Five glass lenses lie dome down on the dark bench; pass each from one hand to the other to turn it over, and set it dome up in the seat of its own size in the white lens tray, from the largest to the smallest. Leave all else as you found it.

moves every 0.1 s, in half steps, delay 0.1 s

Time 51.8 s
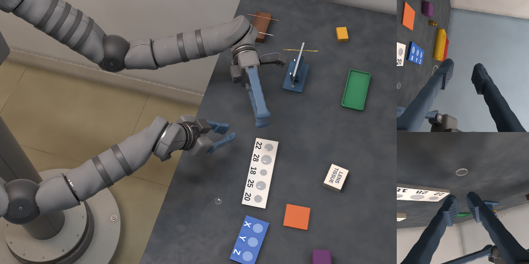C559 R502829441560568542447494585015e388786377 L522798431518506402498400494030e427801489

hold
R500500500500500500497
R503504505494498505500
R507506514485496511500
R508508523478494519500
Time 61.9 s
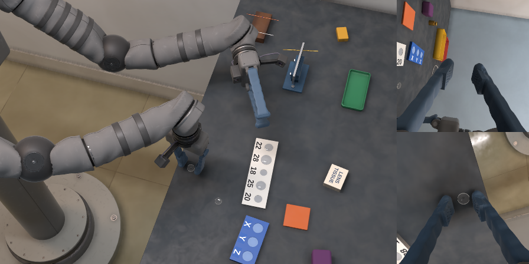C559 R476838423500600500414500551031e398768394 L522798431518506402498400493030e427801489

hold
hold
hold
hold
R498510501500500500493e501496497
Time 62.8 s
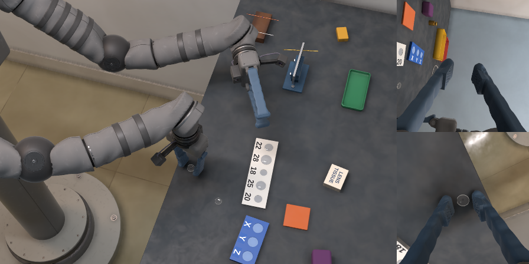C559 R476840423500600500419500559027e398768394 L522798431518506402498400493030e427801489

R500508500
hold
R500502500
hold
R500502500500500500491
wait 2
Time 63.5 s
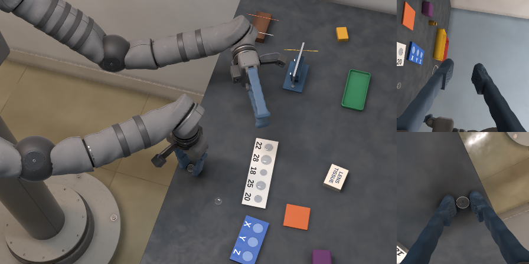C559 R476842423500600500419500558024e398769394 L522798431518506402498400493030e427801489

hold
hold
hold
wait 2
R502490499514500491500 L498500501
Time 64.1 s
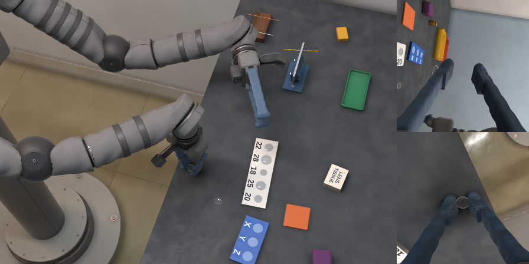C559 R476842423500600500419500558017e398769394 L522798431518506402498400493030e427801489

R502478499526500481500 L496500500
R503460496536500474500 L491498500498500501500
R505446496540500472500 L487498500
R508438494540500472500 L481498502498502501500
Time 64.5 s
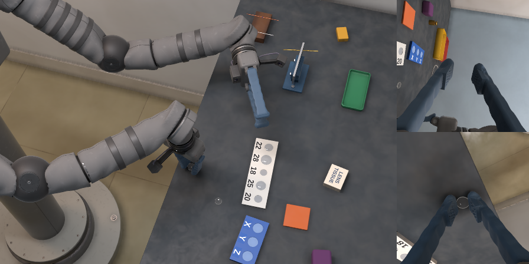C559 R476839423509599511419501558017e395775382 L521798431518506402498400494030e427801489

R511436490543500473500 L474498501498502501500
R514436487542500471500 L469496499
R517436485542500471500 L462496500498502501500
R521438483540500472500 L457496498496502500500
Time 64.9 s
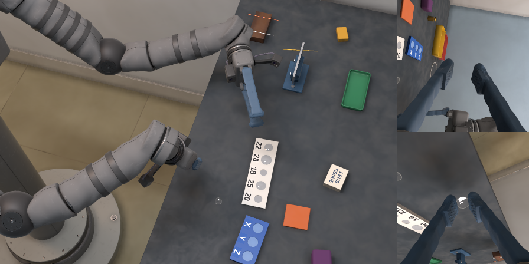C559 R478828422524591533419500559017e387781366 L518797431518505402499400494030e423804488

R523438483540500472500 L454494495
R525440482540500472500 L450494493
R526442481542500471500 L451494490498502501500
R528442480542500471500 L451494486496502502500
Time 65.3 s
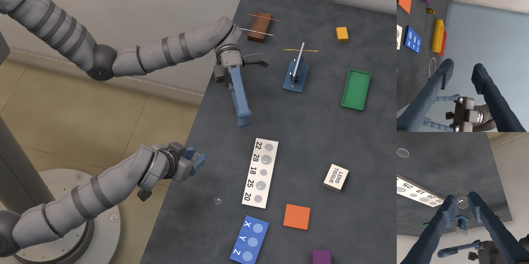C559 R482818419538576552419500559017e380787359 L510796431518504402499400496030e417810488

R530444479541500470500 L456494481e465520481
R530446479539502470500 L460496477496502502500e469514477
R533446480539502470500 L467496473
R536448483540500472500 L478498473498502501500
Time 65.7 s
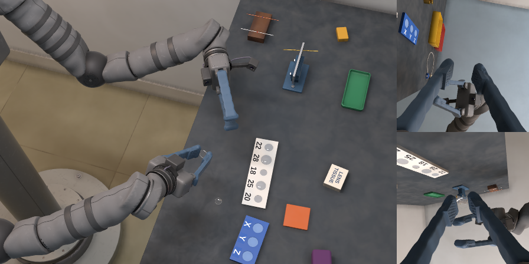C559 R486808416549555568419500559017e375793358 L502795428517502401499400497030e411814485

R539448484542500471500 L486498471497502499500
R541450489541500470500 L494498474497502499500
R542454496541502470500 L497500479
R537468503539502470500 L500498487498502501500
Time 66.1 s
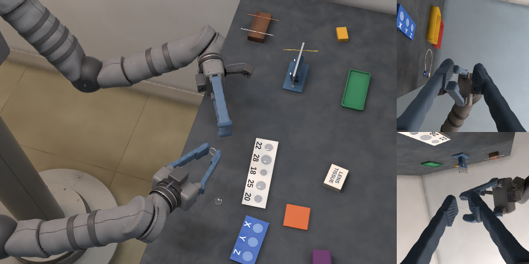C559 R493799413556529578419500558017e374796362 L499795423516501401499400499030e408814482

R528480507538502473500 L500500491
R514492507526502481500
hold
hold
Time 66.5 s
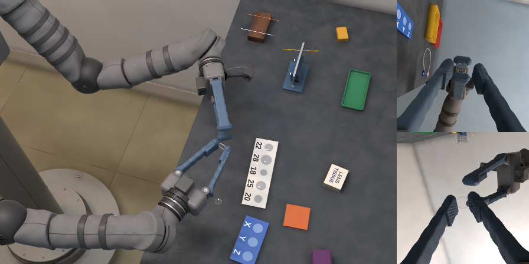C559 R498795414559502581419500559017e377798371 L499795421515500401500400500030e408814481

hold
hold
L505500478496500502500
L508500456495500503500
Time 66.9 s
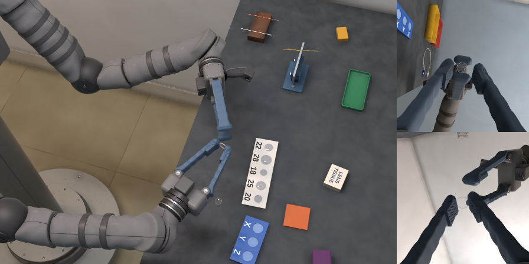C559 R498795414559500581419500559017e377799372 L499795421515500401500400500030e408814481

L508500447495500503500
R500500500 L506500457
L504500476
L503498488
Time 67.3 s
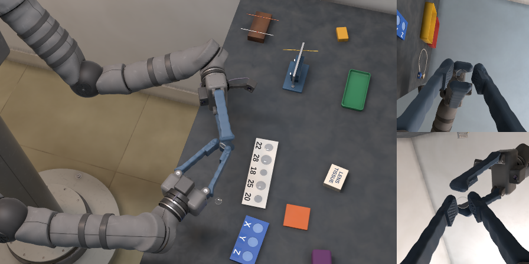C559 R498795414559500581419500559017e377799372 L500795414515498401501400502030e409812477

hold
hold
L499500498
L499500498498500501487
hold
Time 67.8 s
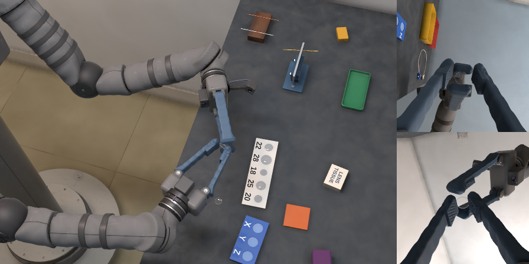C559 R498795414559500581419500559017e377799372 L501795413515498401501400502030e409812476

hold
hold
hold
hold
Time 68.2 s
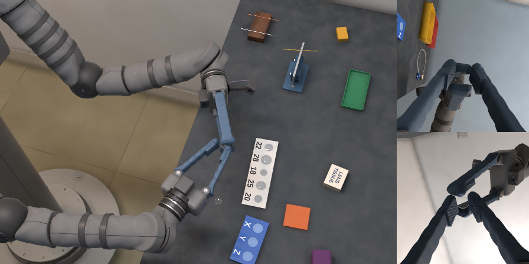C559 R498795414559500581419500559017e377799372 L501795413515497401501400503019e409812476

hold
L500500500500500500497
hold
hold
R500500500500500500510
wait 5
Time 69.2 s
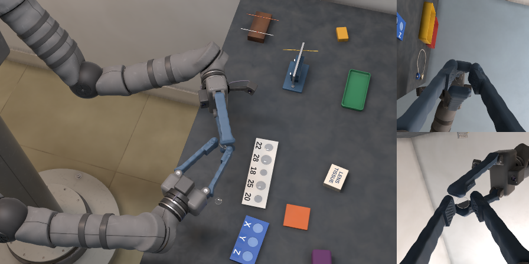C559 R498795414559500581419500559027e377799372 L501795413515497401501400503019e409812476

L502502504
R498500496 L506504508
R497500493499502503500 L510512515509500496500
R492502488496504506500 L512522516520500486500e512496512
R490504483492508515500 L510534515532500478500e512496512
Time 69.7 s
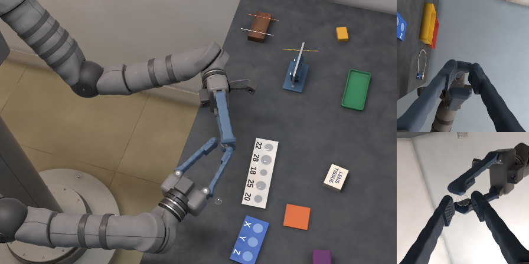C559 R498795413559500580420500559027e376799372 L501795414515498401501400502019e409812476

R487508477485514525500 L507540510538500473500
R484512470480518532500 L504542505542500471500
R479516466477522535500 L504542503541500470500
R479520459475522536500 L503544501541500470500
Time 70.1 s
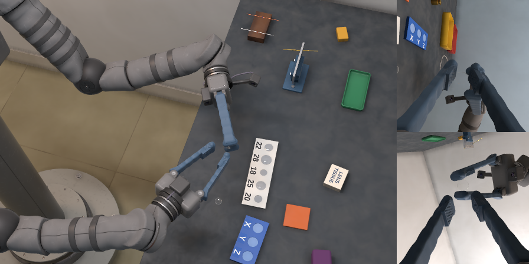C559 R496796410564514576424495565027e372800365 L503801416516515403487402483019e411811478

R479526455476522538500 L502544499539500470500
R480534452476522538500 L501544497540500472500e490504494
R481542449476522538500 L500542496540500472500e489504490
R481546451476524538500 L501542493542500471500e486504489
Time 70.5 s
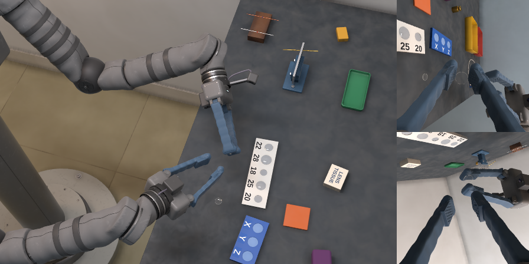C559 R492800403568538563435490575027e368798354 L503809416520534408470413461019e410812479

R484550452476524538500 L501542493541500470500e485506492
R488554455476524538500 L503544492541500470500
R491556458476522538500e525470497 L502544490539500470500
R494554463476522538500 L504544489540500472500
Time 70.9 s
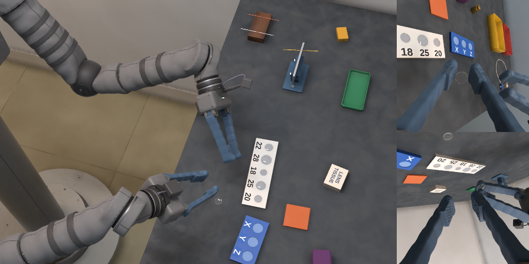C559 R489808395565560547449488585027e368793349 L503816414528551418457431442019e408813478

R494550469476522538500 L506542488540500472500
R495546476474522539500 L507540488540500472500e494510520
R497540479474522539500 L509542487541500470500e499510531
R499534483474524539500 L511540486541500470500e509508542
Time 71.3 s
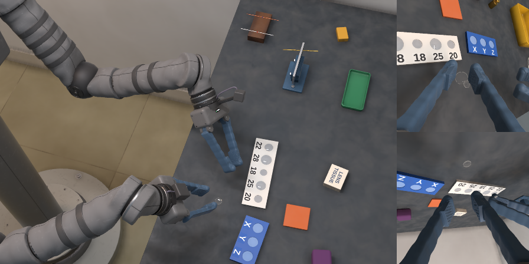C559 R488817389554578530463490592027e374787350 L504823412537563432447454429019e406814478

R499528489476524538500 L514538482539500470500e514502535
R500522491478520533500 L515532484539500470500e522496536
R500514496482514526500 L511524486539500470500e518494525
R500508496488510517500 L507514492533500476500
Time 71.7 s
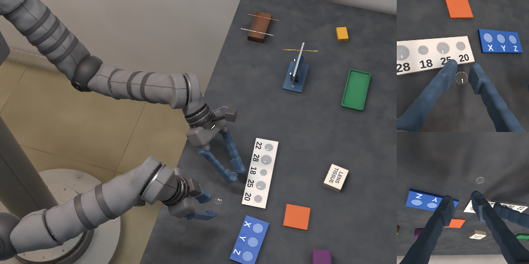C559 R488823387539591513477496597027e384779357 L506830410549570447441482421019e408815484

hold
L502502499508500494500
R500502500
hold
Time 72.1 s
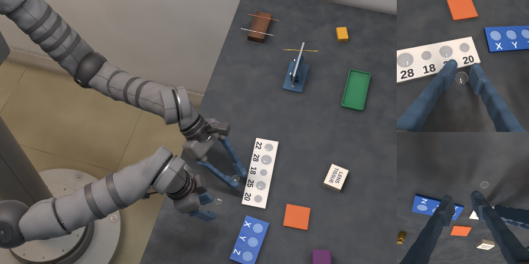C559 R488823386532595506481500598027e388775360 L507832409556571458440500420019e409814486

hold
L506502495
L516504488
L534508473
L550510461
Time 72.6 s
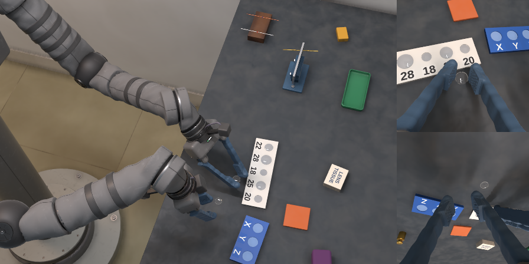C559 R488824386532594506481500598027e388776360 L508832408557571458440500420019e410814485

L560514454
L560518454
L545520465e531464468
L531520477
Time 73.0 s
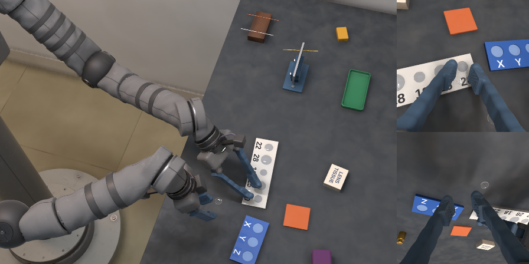C559 R488824386532594506481500598027e388776360 L517834401556571458440500420019e418807480

L515516489
Le510494506
L501506497
hold
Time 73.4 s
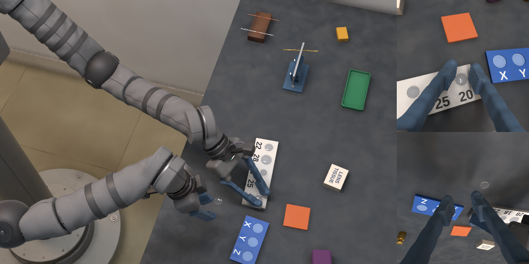C559 R488824386532594506481500598027e388776360 L521837398556571458440500420019e420804478

L500502500
hold
hold
L500500500500500500504
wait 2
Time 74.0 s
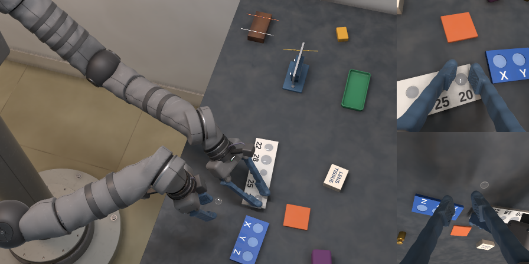C559 R488824386532594506481500598027e388776360 L521837398557571458440500420019e421803478

hold
hold
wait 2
R502500504500500500485 L498486501
R504500509 L497470504498500501500
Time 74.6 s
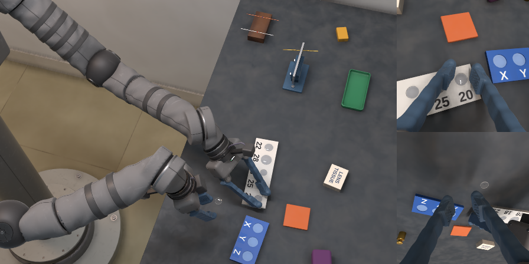C559 R488824386532594506481500598027e388776360 L521837398557571458440500420023e421803478

R509502518 L492440515494500505500
R513504527 L484416527488500508500
R518508538 L472396544482500513500
R523510544 L461388558477500517505e492516526
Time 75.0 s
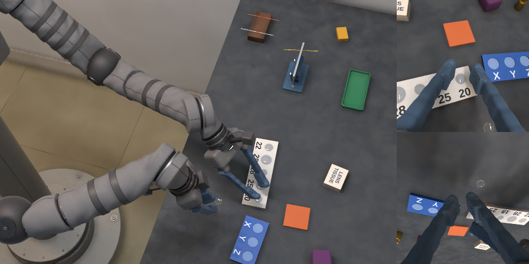C559 R490824389532595506481500598012e389775363 L519827401555570455440495420023e421804480

R527516547 L456388572475500521500e490516527
R529522546 L451394579473500522500e492514526
R524526537 L451404579473500522500e495512527
R519528526 L452414576473500522500e498510528
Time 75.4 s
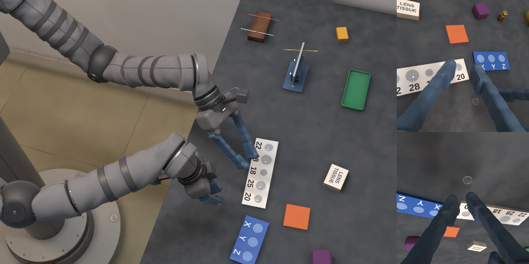C559 R494827397532595506481500598012e392773370 L512809412547568444442477422026e420807485

R513524514 L462436560475502518500e500506522
R508518507 L474456543479502517500
L486478522
R503504501 L494490510
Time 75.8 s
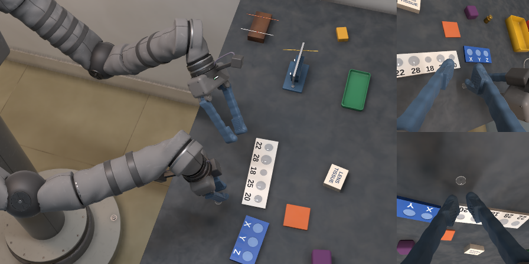C559 R496831400532595506481500598012e394772375 L506798422540564435445461427028e419808489

hold
hold
hold
R507518501
R514534502
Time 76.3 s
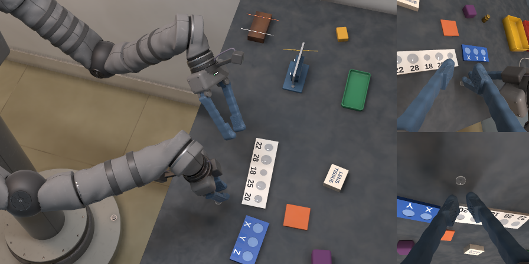C559 R496831400532594506481500598012e394772376 L505797423539564434445459427028e419808489

R515546504
R513544505
R507536501
R503526501
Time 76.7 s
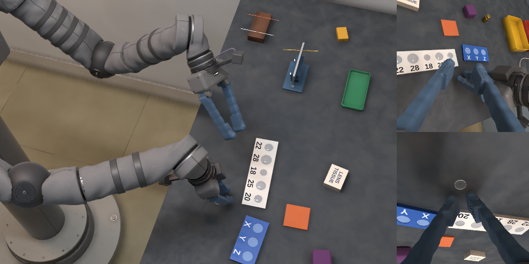C559 R499837400532595506481500598012e396771381 L505797423539564434445459427028e419808489

R496516497499500503500
R488508497498500505500
R476504496497500512500
R462502494495500518500
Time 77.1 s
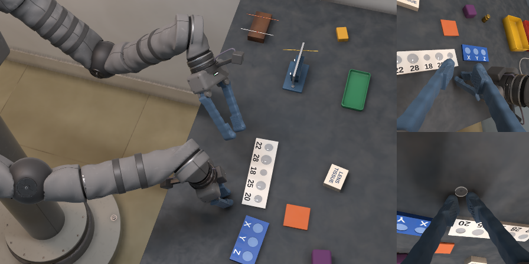C559 R498841400531595506481500598012e396771383 L505797423539564434445459427028e419808489

R451502490495500522500
R441504488496500524500
R440504486496500524500
R446504488496500524500
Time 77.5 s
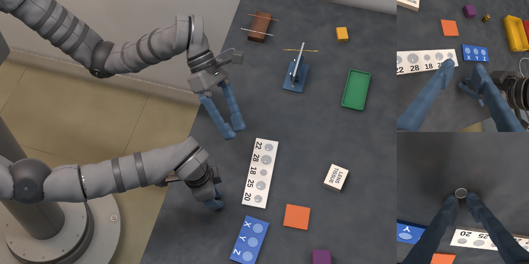C559 R491841399520598504481500598012e396772382 L505797423539564434445459427028e419808489

R458504491497500521500
R471504496496500515500
R483494497498500510500
R492480497498502505516
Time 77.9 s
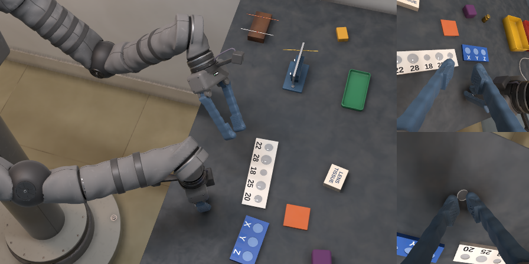C559 R484841397509600502481500598012e396772382 L505797423539564434445459427028e419808489

R489460496500508504500
R483446497499516507500
R478452495498522510500
R479466497499524512500
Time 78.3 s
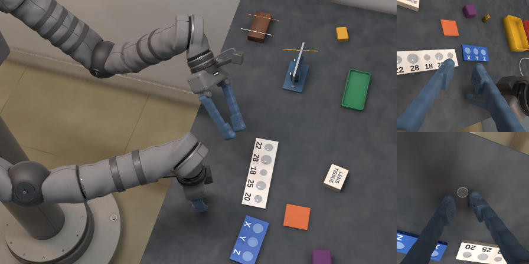C559 R481836397506600501485500599028e396771380 L505797423539564434445459427028e419808489

R484484499500518509500
hold
hold
hold
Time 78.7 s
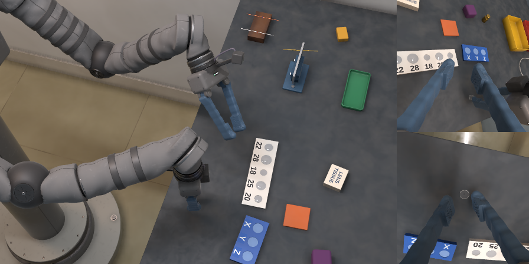C559 R479832396501600500496500600028e396770380 L505797423539564434445459427028e419808489

hold
R503516501498500501493
R505534502
R508546503
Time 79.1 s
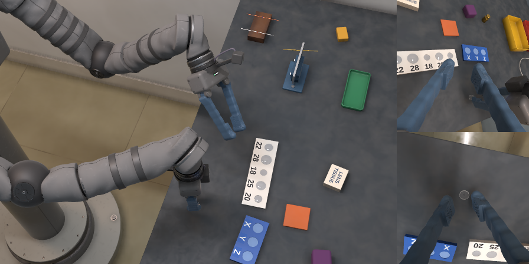C559 R479833396500600500496500600028e396770380 L505797423539564434445459427028e419808489

R505546502500500500500
R505536502
R503526501
R503516501
